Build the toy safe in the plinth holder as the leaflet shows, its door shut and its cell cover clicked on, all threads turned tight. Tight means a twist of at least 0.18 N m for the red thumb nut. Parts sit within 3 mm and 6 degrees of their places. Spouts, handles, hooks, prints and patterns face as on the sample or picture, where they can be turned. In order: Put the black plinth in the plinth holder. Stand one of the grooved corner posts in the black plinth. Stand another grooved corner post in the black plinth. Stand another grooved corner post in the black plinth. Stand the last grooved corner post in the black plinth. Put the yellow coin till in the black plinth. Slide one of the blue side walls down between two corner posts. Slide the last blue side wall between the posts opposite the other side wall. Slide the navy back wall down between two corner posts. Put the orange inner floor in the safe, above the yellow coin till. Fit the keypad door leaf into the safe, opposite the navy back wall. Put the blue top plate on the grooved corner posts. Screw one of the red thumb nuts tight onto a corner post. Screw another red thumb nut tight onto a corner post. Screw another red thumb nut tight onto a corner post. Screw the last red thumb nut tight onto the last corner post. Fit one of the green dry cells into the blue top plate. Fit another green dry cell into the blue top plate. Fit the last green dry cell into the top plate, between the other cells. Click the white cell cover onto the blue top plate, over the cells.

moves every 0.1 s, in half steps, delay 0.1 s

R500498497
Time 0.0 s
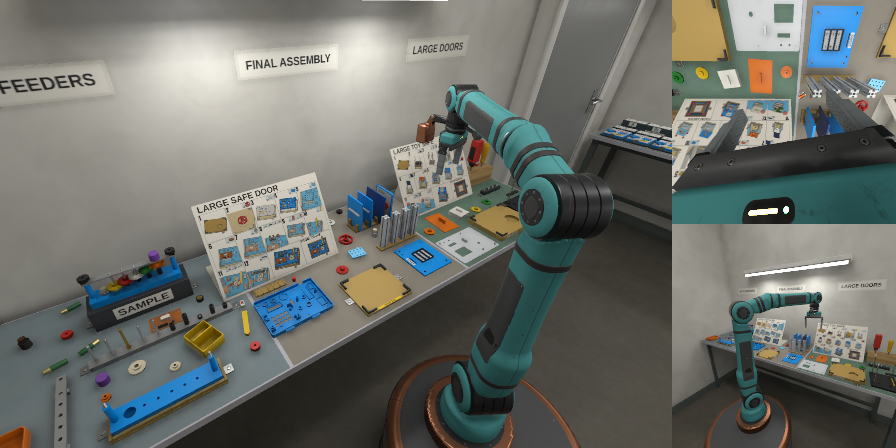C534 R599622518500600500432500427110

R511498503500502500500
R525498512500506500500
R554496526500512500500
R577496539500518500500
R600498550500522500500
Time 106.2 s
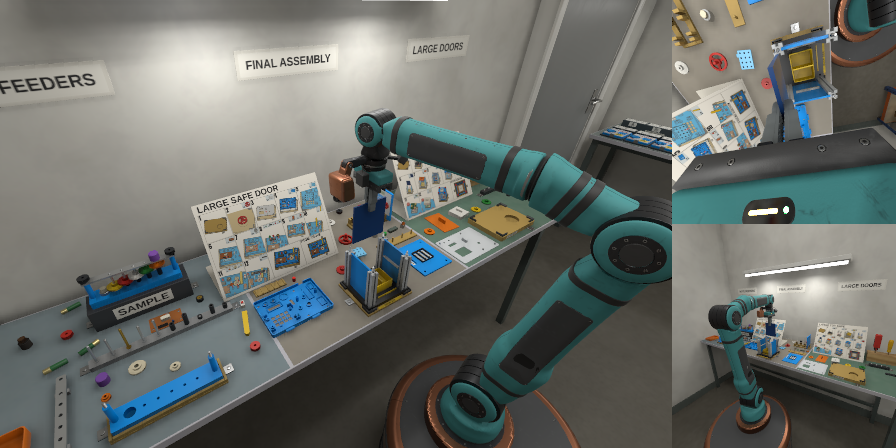C534 R526625452500600500555500416004

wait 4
R503498500
hold
hold
hold
R501504499
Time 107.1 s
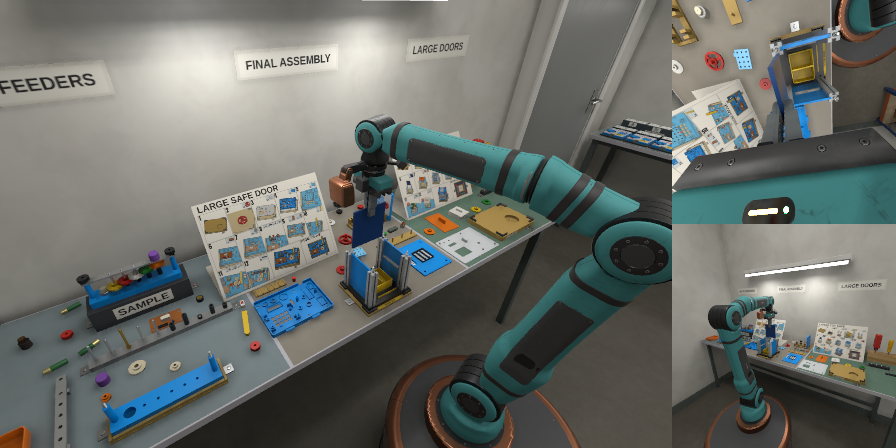C534 R526628452500600500555500416004

R501510499
R501512499
R503510497
R503508497
R501506499
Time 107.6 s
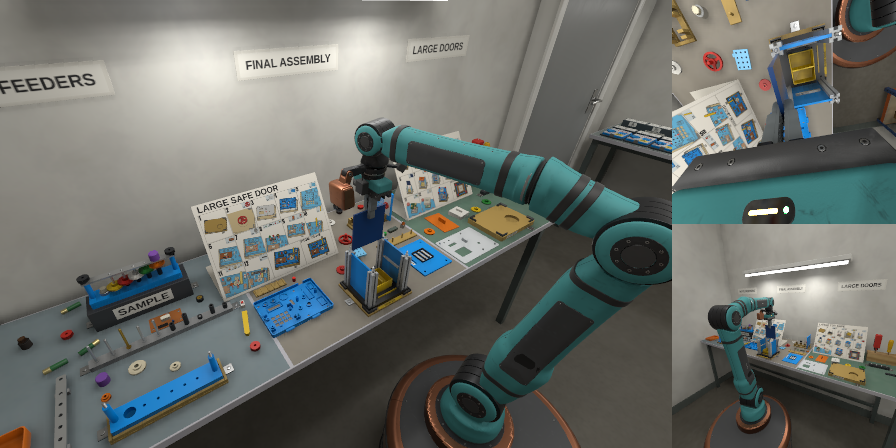C534 R526630452500600500555500416004

R501504499
hold
hold
hold
R501516499
R501536499
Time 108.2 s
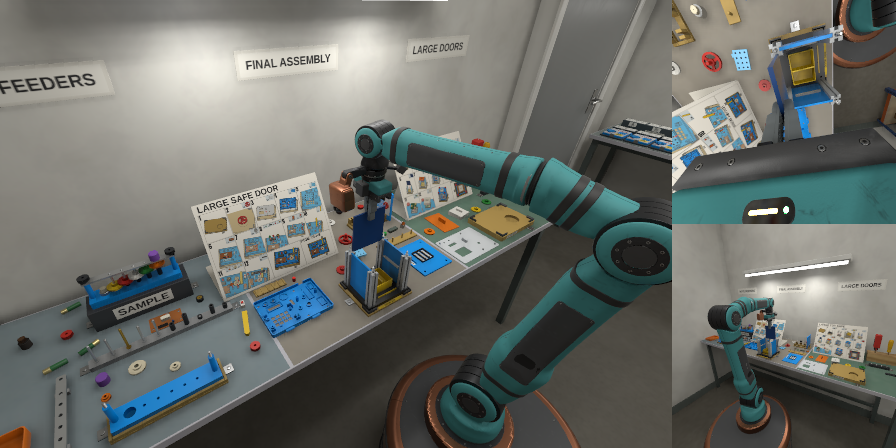C534 R526631452500600500555500416004

R501556499
R501568499
R501572499
R501576499
R501576499
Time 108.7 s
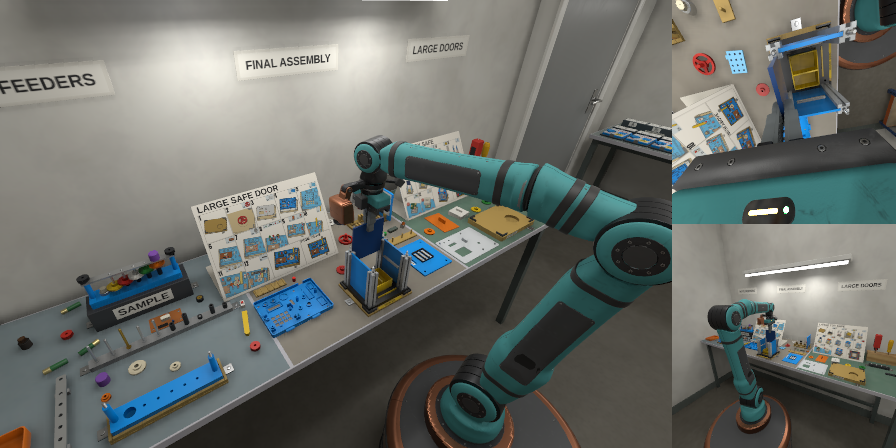C534 R526644452500600500555500416004

R501572499
R501558499
R501544499
R501530499
R501520499
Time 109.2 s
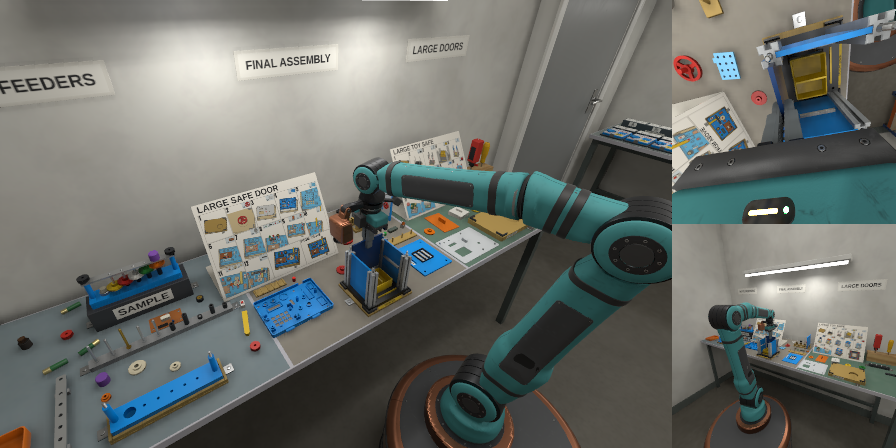C534 R526658452500600500555500416004

R501516499
R501514499
hold
hold
hold
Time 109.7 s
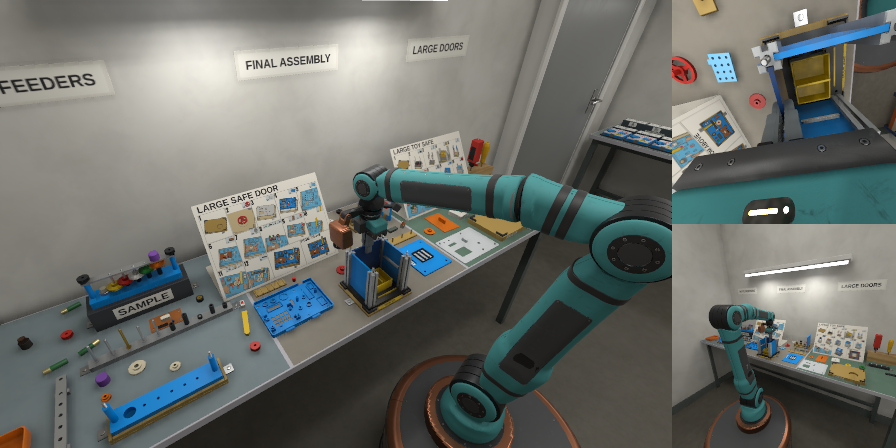C534 R526661452500600500555500416004

hold
R501498499500500500513
hold
hold
hold
hold
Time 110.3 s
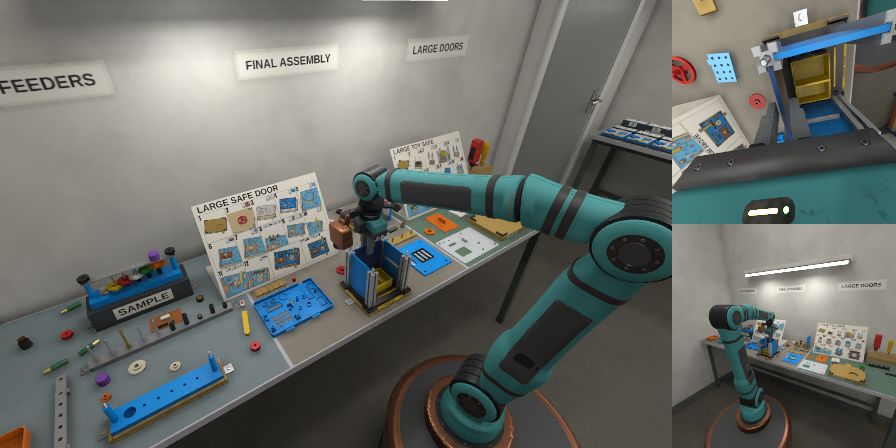C534 R526661452500600500555500416017

hold
hold
R501478499
R501458499
R501434499
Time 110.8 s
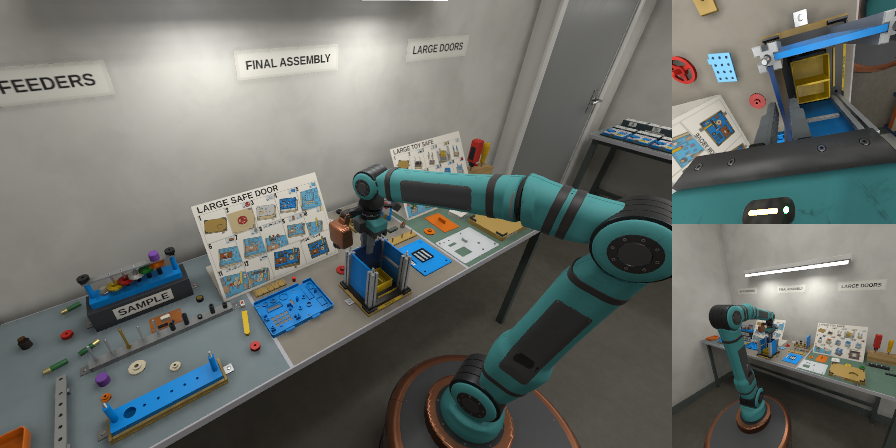C534 R526659452500600500555500416017

R506424503500502500500
R524426521501512501500
R548436543503524500505
R570454563503536500500
R581468574504542501500
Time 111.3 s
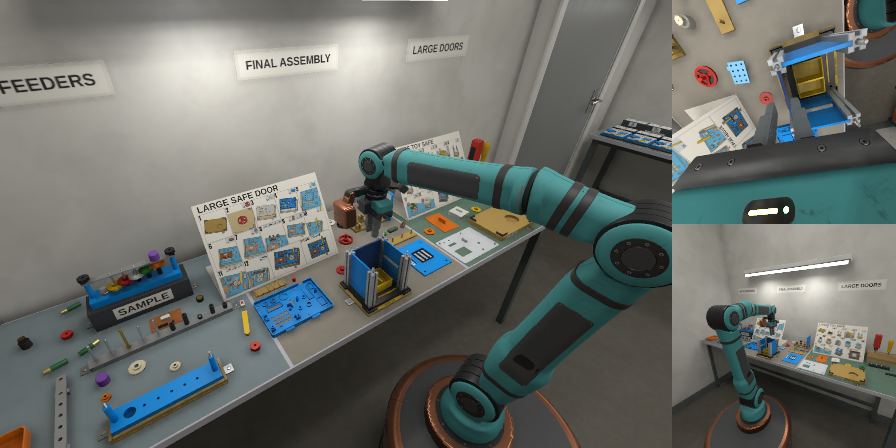C534 R530646457499600501548501412022

R588480581503546503500
R590486583503548503500
R591490584503548503500
R591492584504548501500
R591494584504548501500
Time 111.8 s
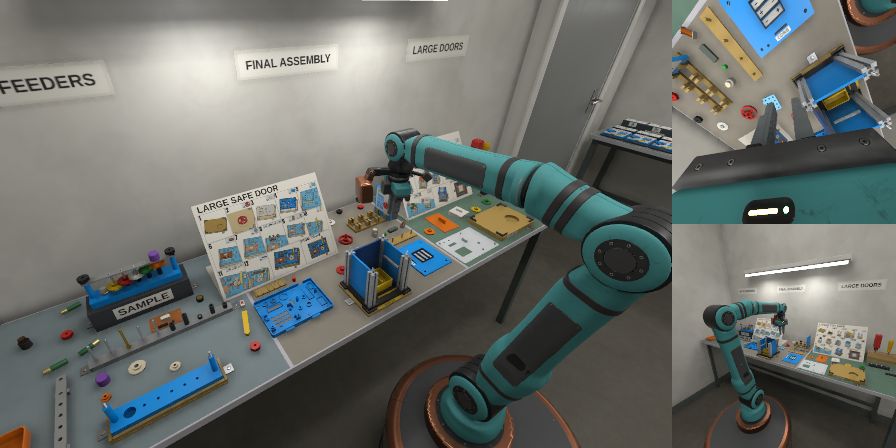C534 R548642474497600503515503401022

R590496583504548501500
R591498584503548503500
R591500584503548503500
R591500584503548503500
R590502583503548503500
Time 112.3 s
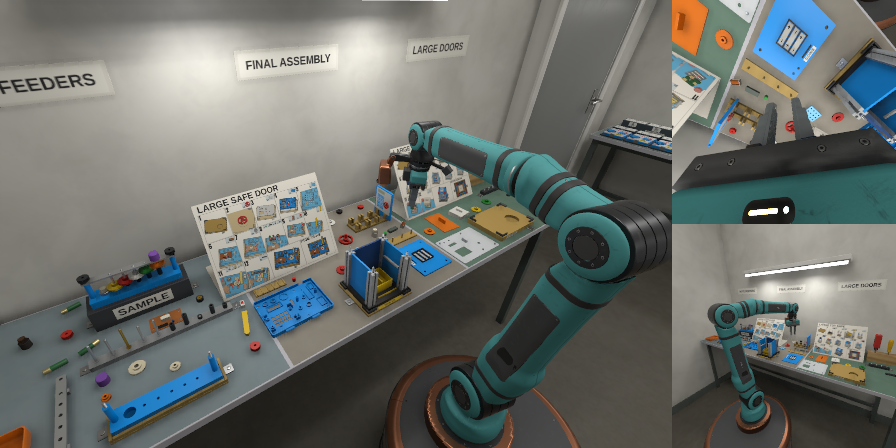C534 R569641494496600505476504403022

R590506583504546504500
R590510583504546504500
R591516584501548504500
R591520584501548504500
R591532584501548504500
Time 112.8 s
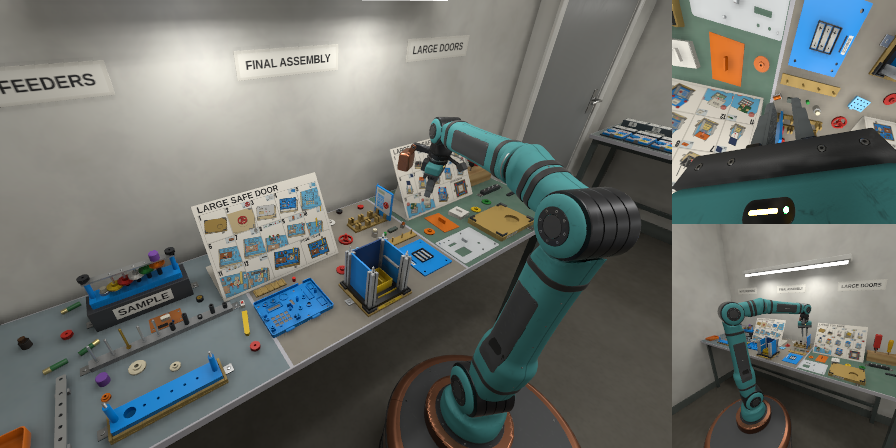C534 R587644513494600508444503417022

R590540583503548506500
R587554580503546506500
R583570579503544506500
R574590570501540504500
R565606560501534504500
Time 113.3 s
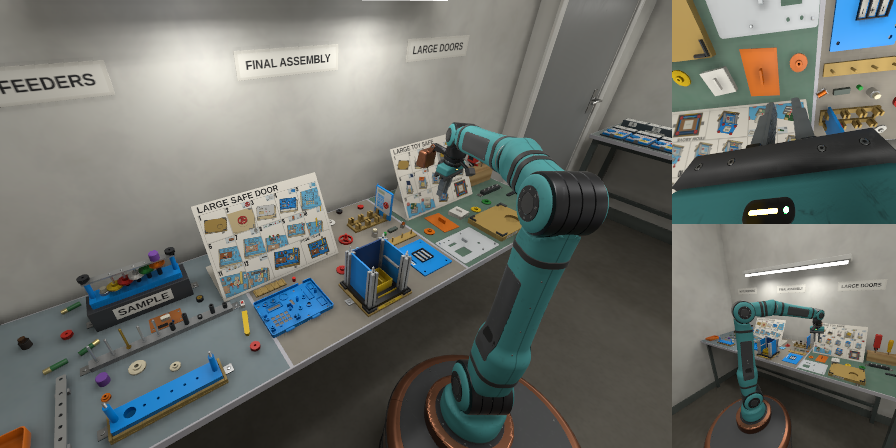C534 R605656530493599511420501440022

R548618543501526501500
R531620529501516501500
R515604513
R507580504500504500500
R501546499
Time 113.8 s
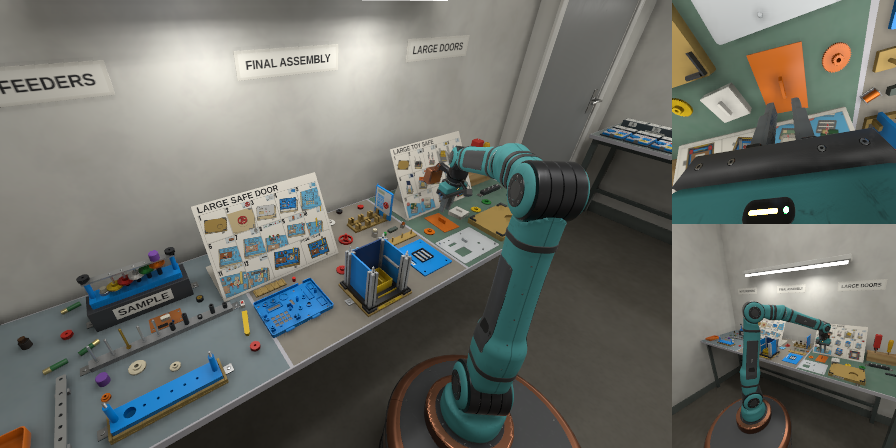C534 R612679537493599512413499450022

hold
hold
hold
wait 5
R500514497
R500532497
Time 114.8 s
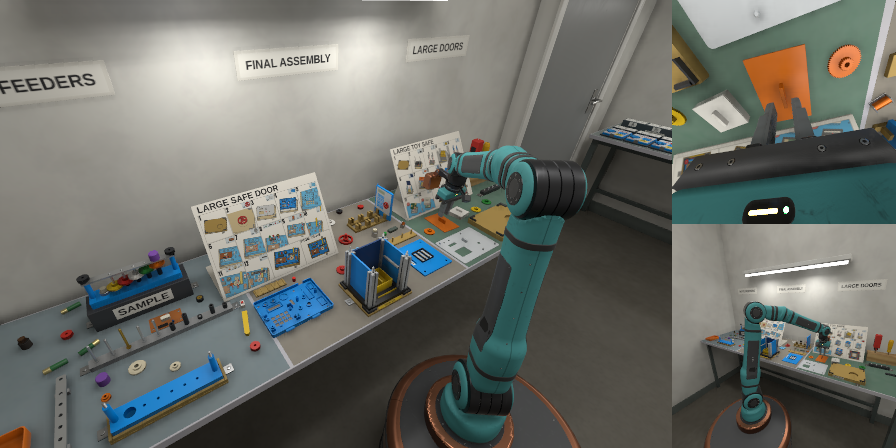C534 R612682537493599512413500450022

R500540497
R499536496
R499522496
hold
hold
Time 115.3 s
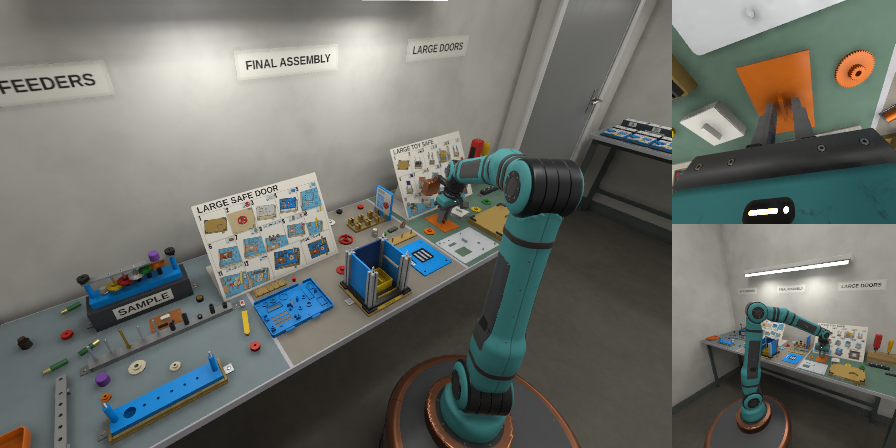C534 R612689537493599512413500450022

hold
R500498500501500499478
hold
hold
R500496497
hold
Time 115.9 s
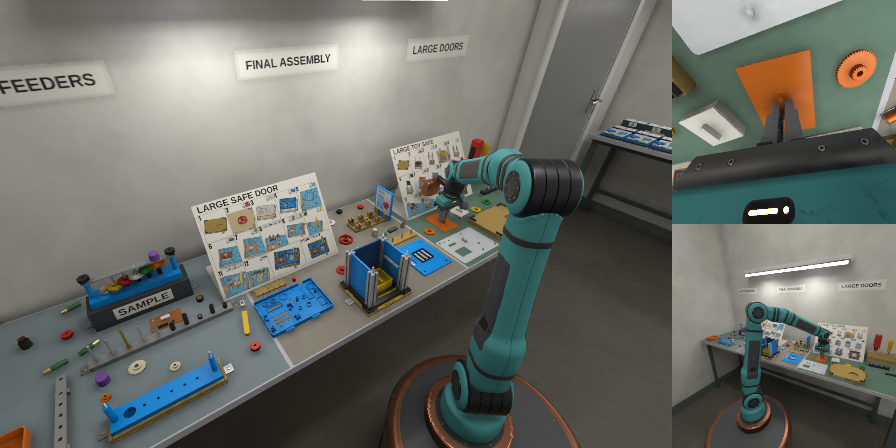C534 R612690537493599512413500450005

hold
R500480497
R500458497
R499428496
R496406493500502500500
R489386483499506501500
R480374474499512501500
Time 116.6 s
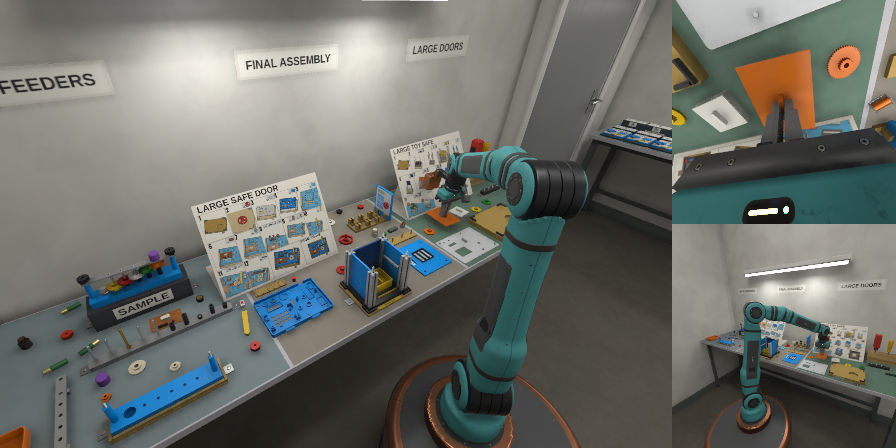C534 R611678536494599512413500451005

R468370459499518501500
R457376444497524500500
R444390429497530500500
R433406417497536500500
R424422409497542500500
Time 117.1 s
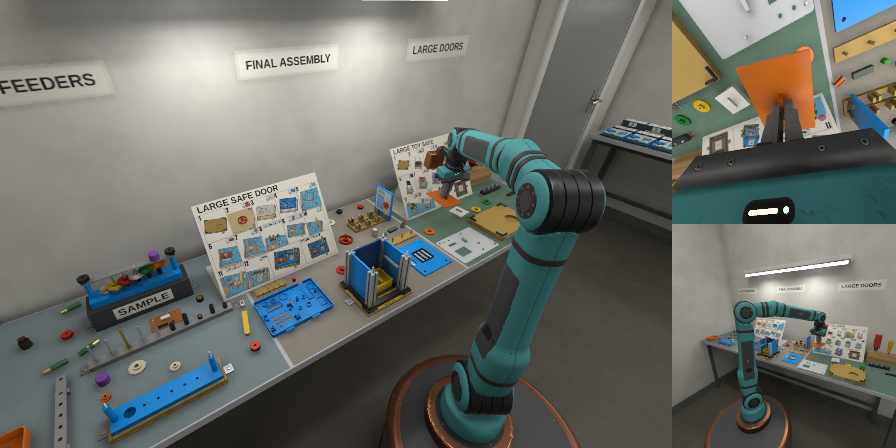C534 R603652526495599512406499466005

R419436403497544500500
R416450397497546500500
R415462396497546500500
R413472395499546501500
R413480395499546501500
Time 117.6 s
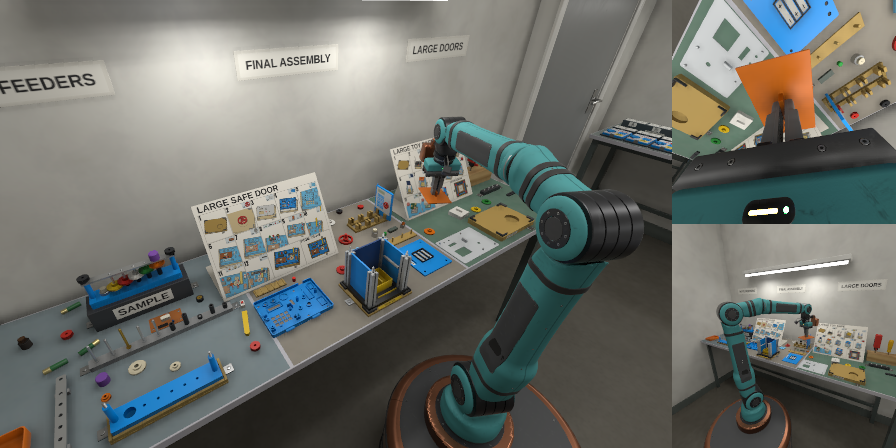C534 R586641505500599511400500498005

R413488395500548500500
R413494395499548499500
R413498395499548499500
R413500395499546501500
R413500395499546501500
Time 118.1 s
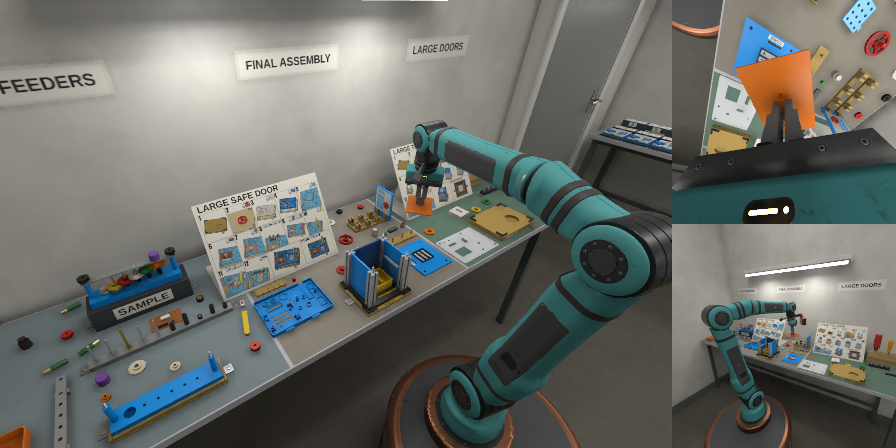C534 R569639485504599510405501530005

R413502395500546500500
R413504395500548500500
R413506395500548500500
R415510396501548501500
R413514397500546500500
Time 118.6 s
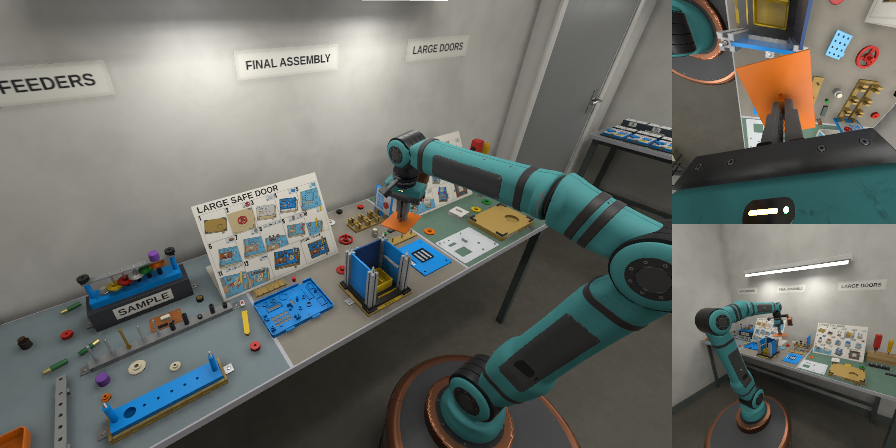C534 R549640460508599509423501564005

R416526400501544499500
R423538410501540499500
R448550436500528500500
R472552466
R490538487499506501500
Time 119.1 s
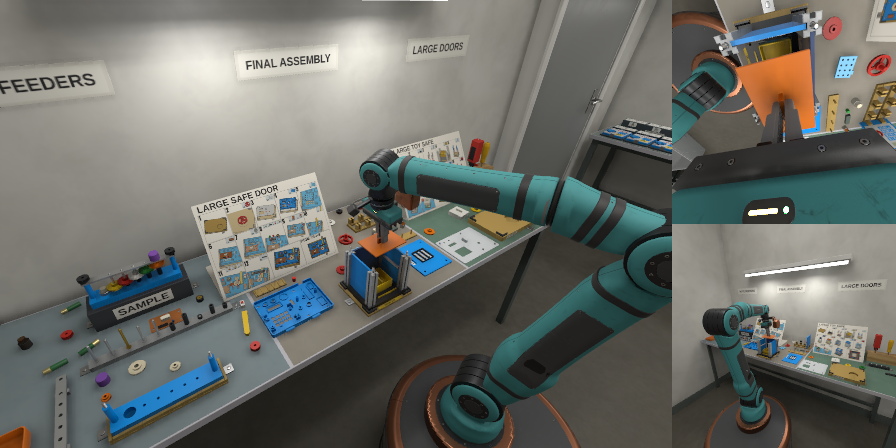C534 R534647442512599508444500583005

R497520497
hold
hold
hold
hold
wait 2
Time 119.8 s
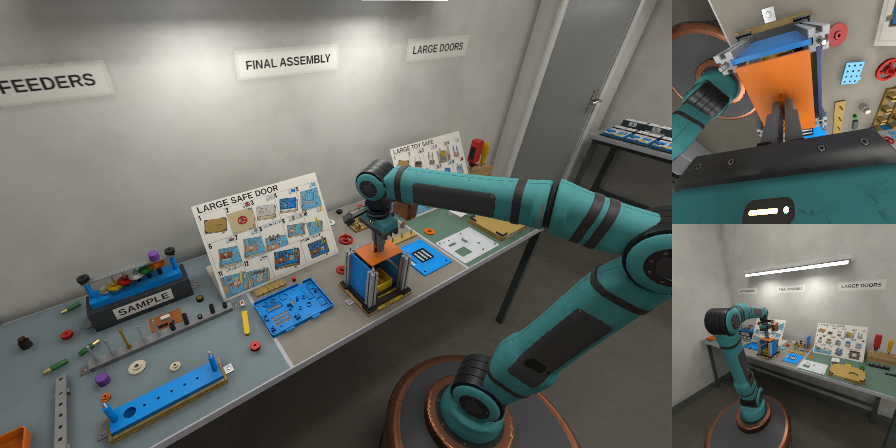C534 R533651441512599508445500584005

R503500500
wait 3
R500504497
R500508497
R500512497
R501510499
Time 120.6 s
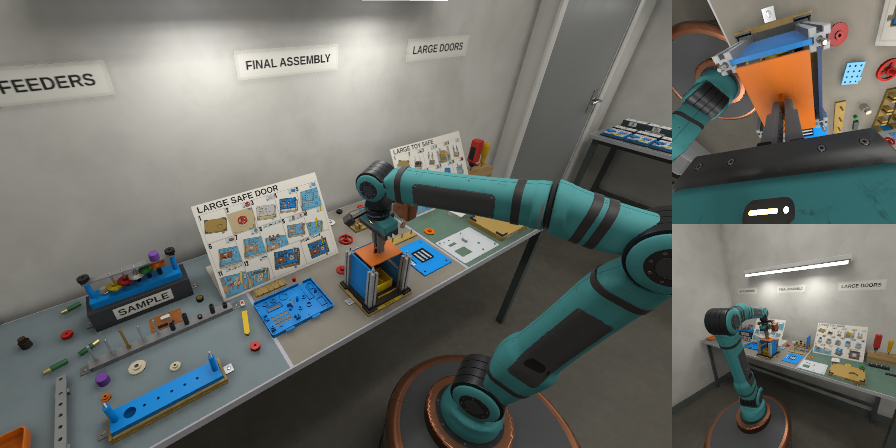C534 R533652441512599508445500584005

R500508500
R500506500
R501504499
hold
hold
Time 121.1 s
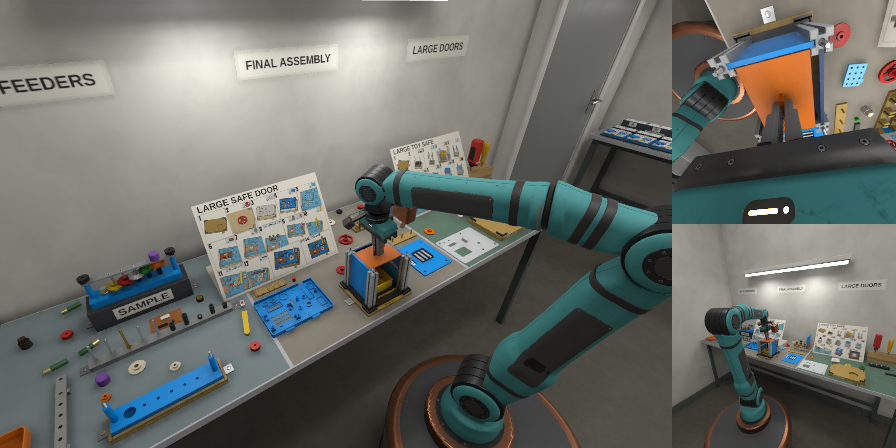C534 R533654442512599508445500584005

R501498499
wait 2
R501512499
R501528499
R501542499
R501548499
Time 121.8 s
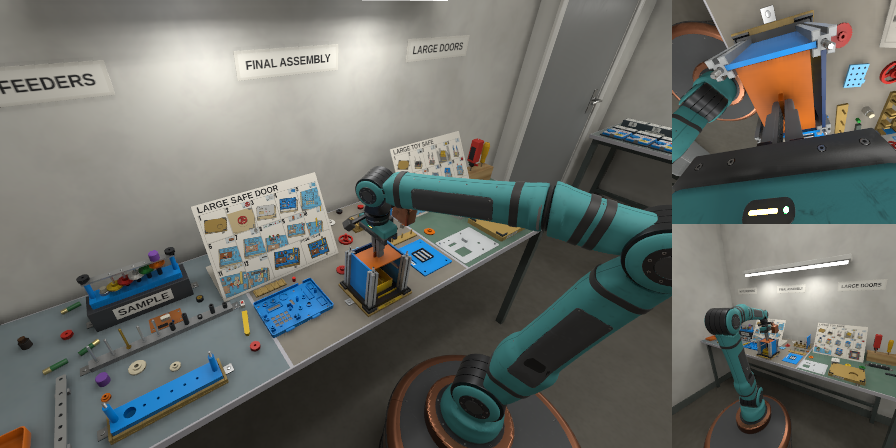C534 R533657441512599508445500584005

R501538499
R501528499
R501518499
R501514499
R501512499
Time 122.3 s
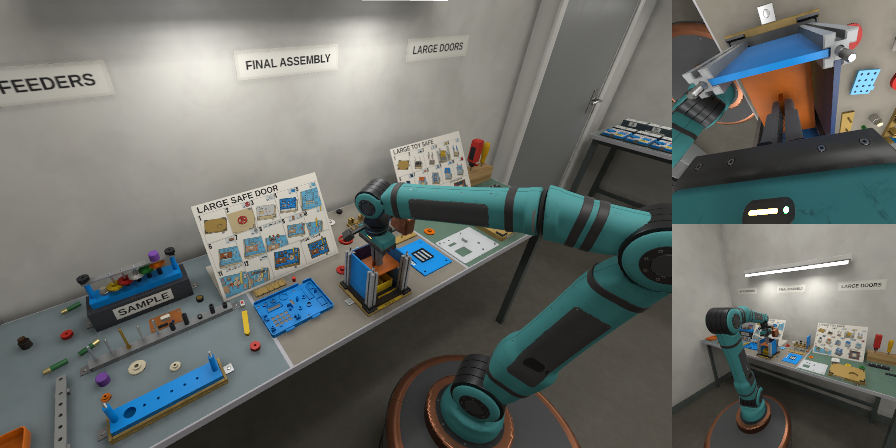C534 R533664441512599508445500584005

R500510500
R500508500
hold
R501500499
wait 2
R501500499500500500513
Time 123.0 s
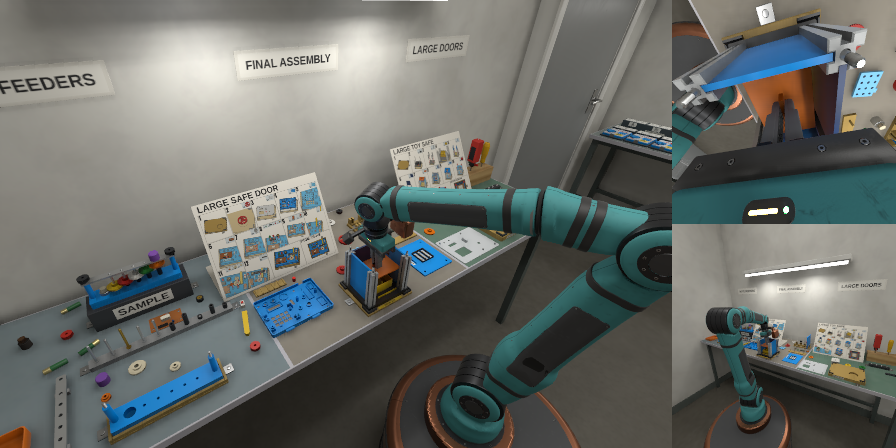C534 R533667441512599508445500584005

hold
hold
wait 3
R501478499
R501456499
R501434499
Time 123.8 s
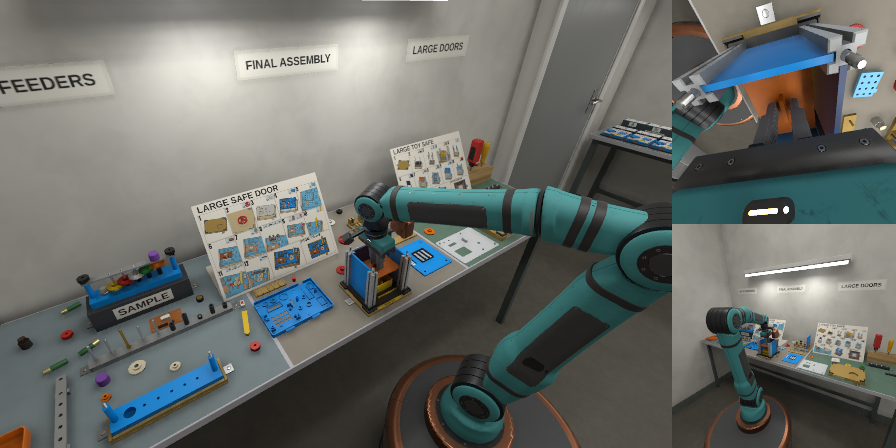C534 R533665441512599507445500584018

R503422500
R503414503500498500500
R504414513500494500504
R510428541497482500500
R516446571494468500500
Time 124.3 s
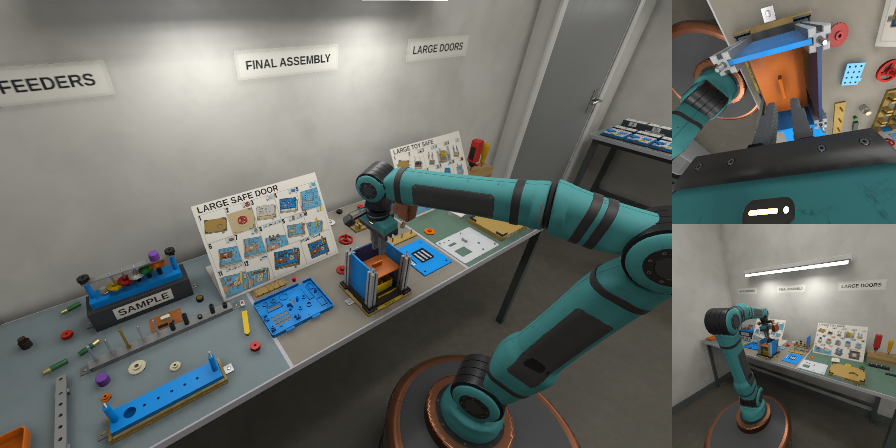C534 R533650442511599508444500583022

R519466594494458500500
R522476605494454500500
R523484609494454500500
R523488609494454500500
R522492611496452501500
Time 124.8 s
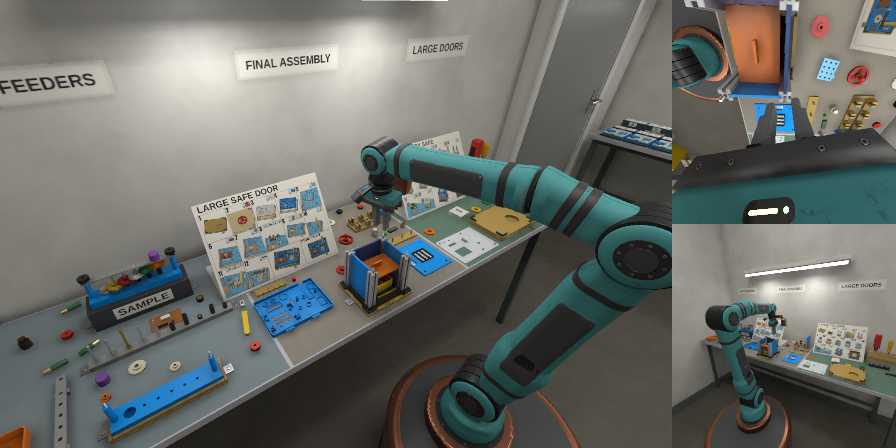C534 R537642461509599506423503564022

R522494611496452501500
R523496609496452501500
R523498609496452501500
R523498609496452501500
R523498609496452501500
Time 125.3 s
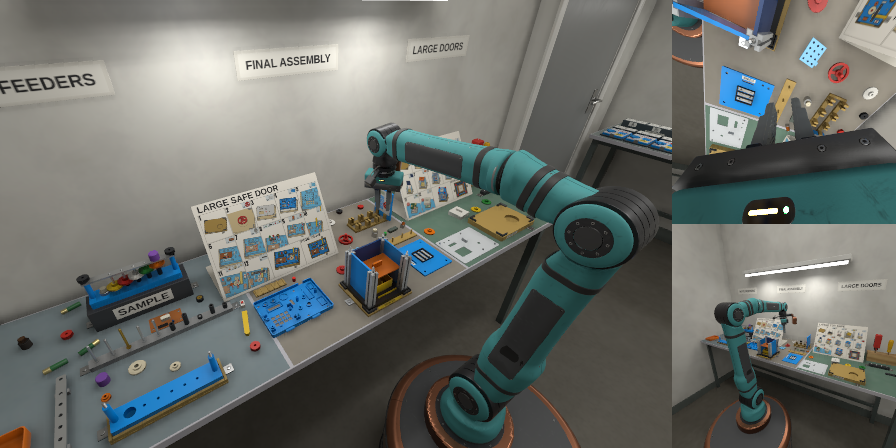C534 R541641487506600504405505530022

R523500609497452500500
R523500609499452501500
R523502609497454503500
R523502609497454503500
R522506608497452503500
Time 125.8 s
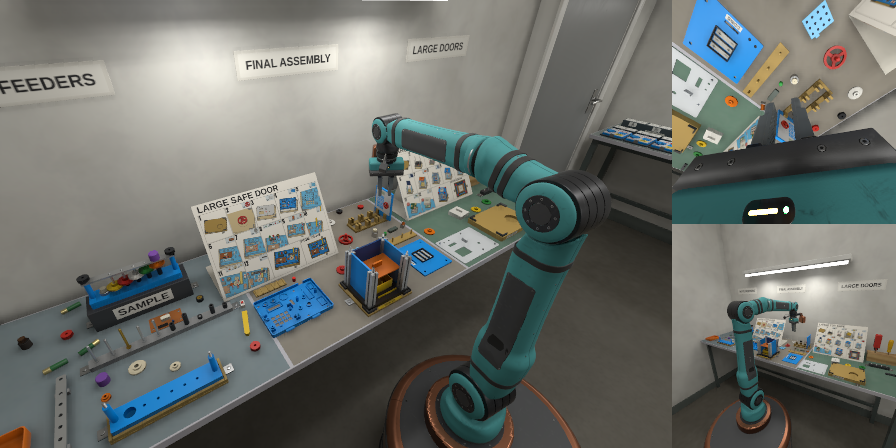C534 R545642508504600503400504498022

R522508608497452503500
R522512608497452503500
R522516608499454501500
R522528605499454501500
R519538596500458503500
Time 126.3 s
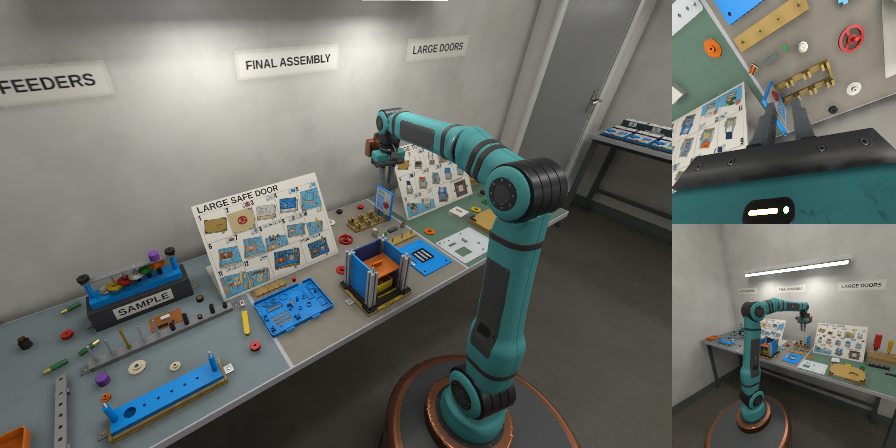C534 R550644534501600500408501460022

R514548568500468503500
R508548537
R503534514
R501516501500498500500
hold
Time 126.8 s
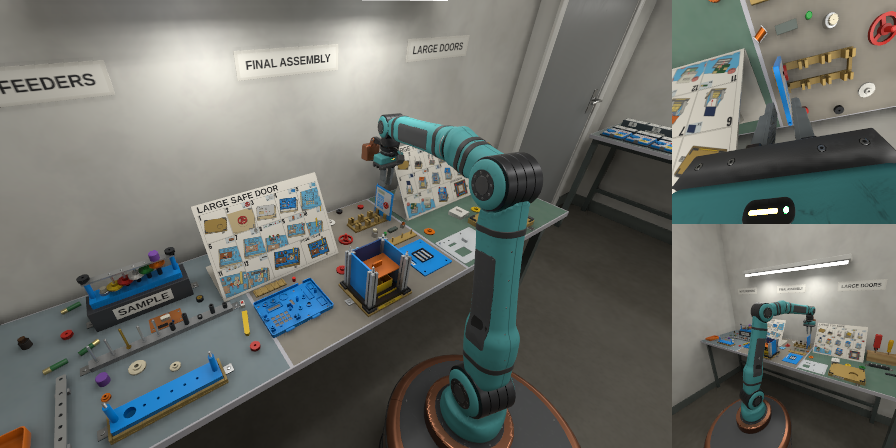C534 R552654546500600500417500445022

hold
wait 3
R497496497
hold
R499496496
hold
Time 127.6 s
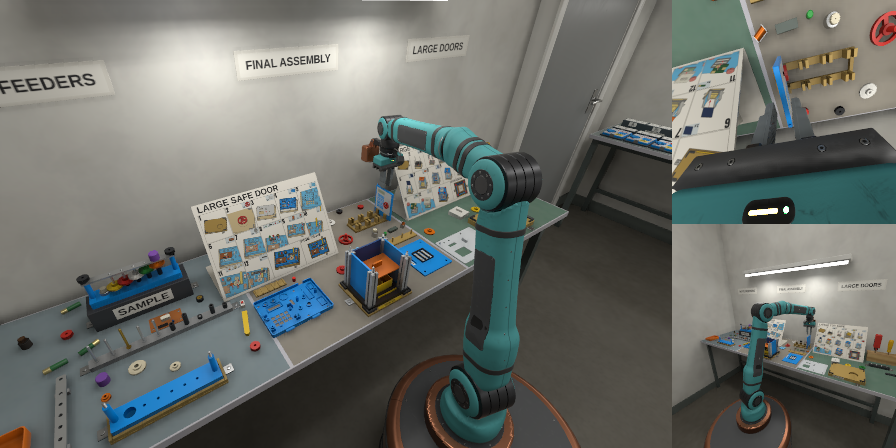C534 R552654546500600500417500445022

hold
R500510497
R499526499
R499540499
R500546497
R500542497
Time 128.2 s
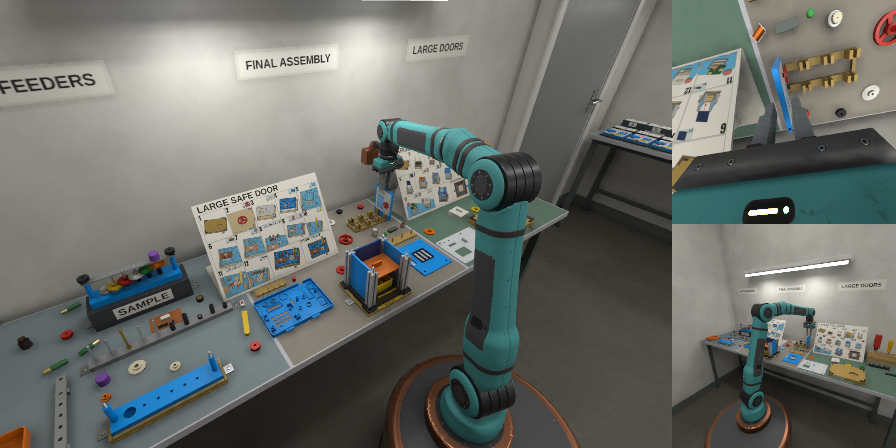C534 R551658546500600500417500445022

R500532497
R500518497
hold
hold
hold
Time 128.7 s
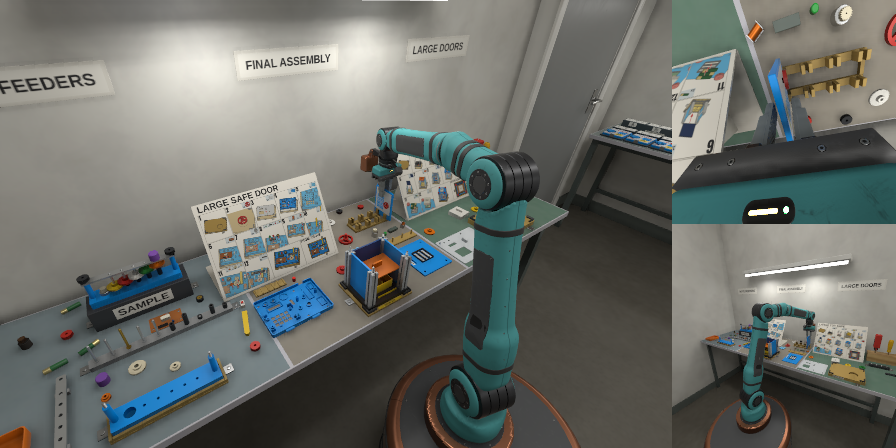C534 R551665546500600500417500445022

R500496497500500500478
hold
hold
hold
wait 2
R500480497
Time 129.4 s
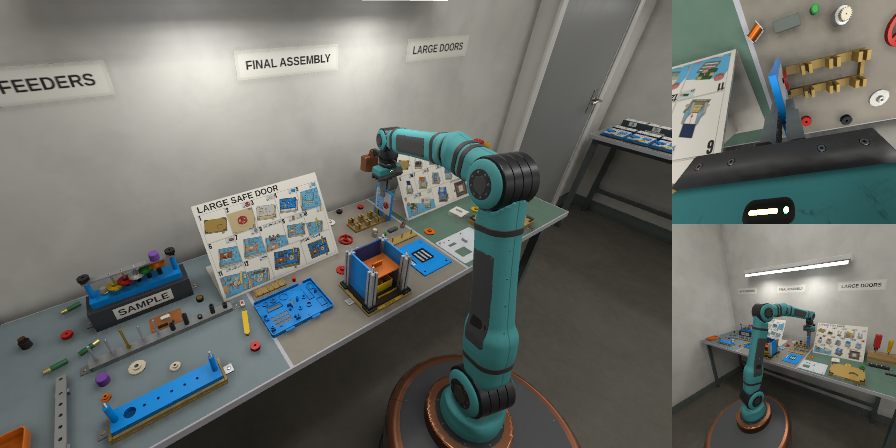C534 R552665546500600500417500445007

R500462497
R500444497
R500434497
R500424497
R499412493500498500500
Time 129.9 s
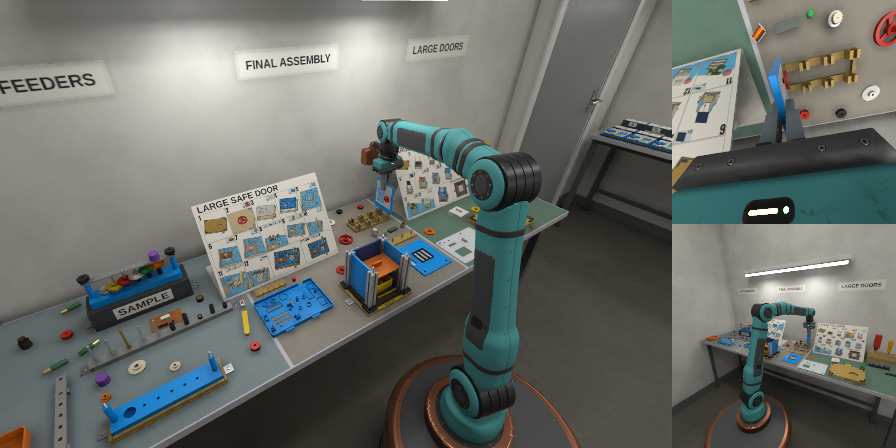C534 R552654546500600500417500445007

R499396482501494499500
R496382465501488499500
R495380443500480500500
R494386425500472500500
R492402407500466500500
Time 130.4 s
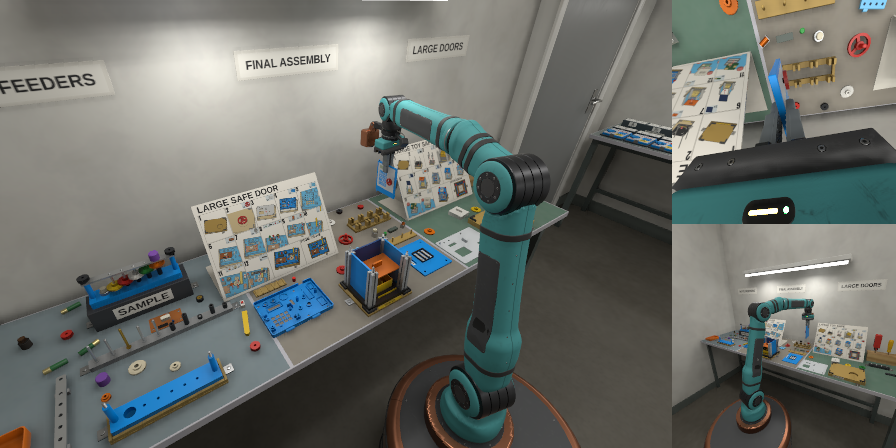C534 R551631538500600500423500436007

R490416392500460500500
R487434381500456500500
R487450378499454501500
R487462375499454501500
R488470377499454501500
